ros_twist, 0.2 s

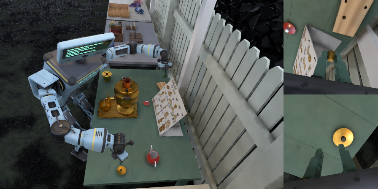R 629 -273 92, -1 0 -100, 97 -26 -1, 34. L 554 564 215, 27 -22 -94, 64 77 1, 16. Base. Camera 942 -732 1155, -31 68 -67, 87 49 9

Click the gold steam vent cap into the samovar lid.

right_twist: {linear: {x: 0.120, y: -0.056, z: -0.047}, angular: {x: 0.00, y: 0.00, z: 0.00}}
right_gripper: {position: 0.034}
left_twist: {linear: {x: -0.104, y: -0.190, z: 0.104}, angular: {x: 0.04, y: 0.02, z: -1.43}}
left_gripper: {position: 0.000}
cmd_vel: {linear: {x: 0.000, y: 0.000}, angular: {z: 0.00}}
